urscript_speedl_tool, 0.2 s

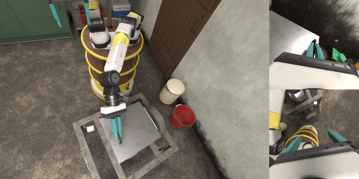R -212 388 552, 0 100 0, -94 0 -35, 110. L 17 630 115, 20 53 -83, -78 -42 -46, 10. Camera 1175, 13 86 50, 99 -15 0

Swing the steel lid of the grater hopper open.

speedl(in_tool([-0.002, -0.002, -0.001, 0.00, 0.00, 0.00]), a=5) # right
rq_move(0) # right
speedl(in_tool([0.160, 0.008, -0.113, -0.33, 0.01, -0.53]), a=5) # left
rq_move(255) # left
